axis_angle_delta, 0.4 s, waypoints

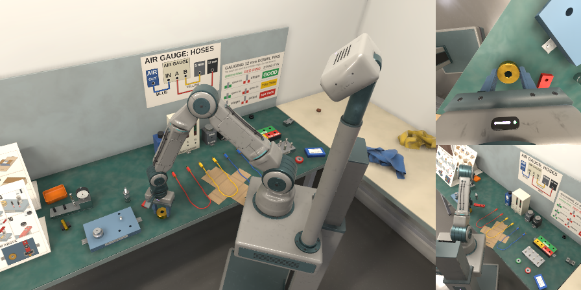R 509 75 831, 0 -1 -100, 100 1 0, 47. Base. Camera 102 859 1908, 17 -76 -63, -97 -24 3

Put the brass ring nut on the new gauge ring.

position: 0.0 0.0 5.9; gripper: 3.8
base: 0.0 0.0 0.0
